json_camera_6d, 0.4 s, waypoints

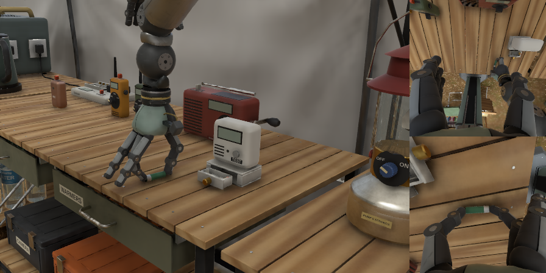R -104 72 915, -4 95 30, -78 16 -61, 44, tips 0 -32 145, 23 96 135, 0 29 146, -23 96 135. L -110 -263 987, -3 95 30, 71 23 -66, 126, tips 0 76 145, 23 -74 147, 0 -74 147, -23 -74 147. Camera 364, 3 -95 -30
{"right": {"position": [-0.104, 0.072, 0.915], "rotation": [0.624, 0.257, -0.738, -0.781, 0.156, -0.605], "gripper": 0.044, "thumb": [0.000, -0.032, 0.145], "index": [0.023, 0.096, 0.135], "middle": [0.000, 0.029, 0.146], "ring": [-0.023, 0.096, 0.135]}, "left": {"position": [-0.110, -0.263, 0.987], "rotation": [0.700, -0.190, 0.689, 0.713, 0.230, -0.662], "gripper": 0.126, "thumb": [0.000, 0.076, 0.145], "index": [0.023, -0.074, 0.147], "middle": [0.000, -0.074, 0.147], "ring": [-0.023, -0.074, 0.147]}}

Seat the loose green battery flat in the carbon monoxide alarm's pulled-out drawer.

{"right": {"position": [-0.104, 0.061, 0.912], "rotation": [0.624, 0.257, -0.738, -0.781, 0.156, -0.605], "gripper": 0.029, "thumb": [0.000, -0.023, 0.143], "index": [0.023, 0.090, 0.140], "middle": [0.000, 0.016, 0.143], "ring": [-0.023, 0.090, 0.140]}, "left": {"position": [-0.110, -0.263, 0.986], "rotation": [0.700, -0.191, 0.688, 0.713, 0.229, -0.663], "gripper": 0.126, "thumb": [0.000, 0.076, 0.145], "index": [0.023, -0.074, 0.147], "middle": [0.000, -0.074, 0.147], "ring": [-0.023, -0.074, 0.147]}}
